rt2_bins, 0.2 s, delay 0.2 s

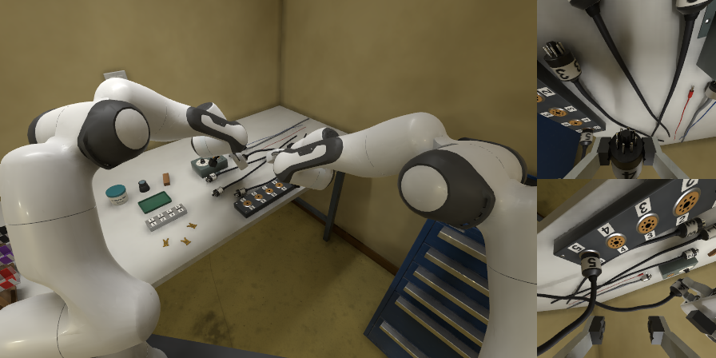R 722 66 990, 52 49 -70, -44 86 27, 45. L 758 260 960, 32 -29 -90, 81 58 10, 31. Camera -78 13 1528, 78 12 -61, 15 -99 0

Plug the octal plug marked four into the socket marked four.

0 125 137 144 148 139 138 111 117 110 144 103 117 129 255
